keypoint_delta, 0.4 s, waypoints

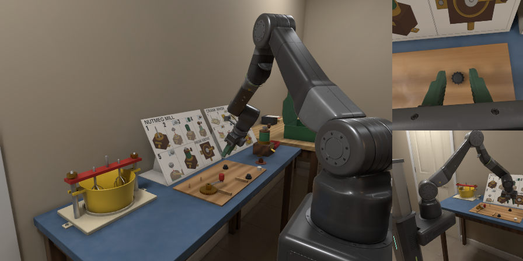R 143 348 1090, -39 87 30, 60 0 80, 34. Base. Camera 434, 0 21 98, 100 0 0

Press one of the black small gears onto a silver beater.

R502517500497498500497499500
